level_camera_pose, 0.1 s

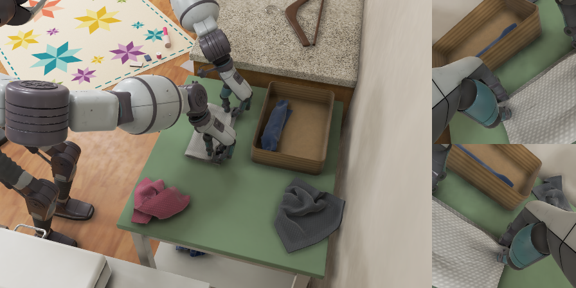R -10 1048 863, -20 98 4, 95 20 -22, 0, tips 21 47 154, 30 67 156, 6 65 154. L 46 1049 1057, -20 98 8, -91 -21 35, 4, tips 22 -46 153, 30 -71 154, 6 -71 154. Camera 1079, 0 76 65, 100 1 0
R497762466480598504595520478000t500500500i500500500m500500500 L512762514480598508409479535004t500500500i500500500m500500500

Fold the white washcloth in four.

R498762465480598504595520478001t500501499i500503498m500504501 L512762514480598508409479535014t500505500i500496501m500497500
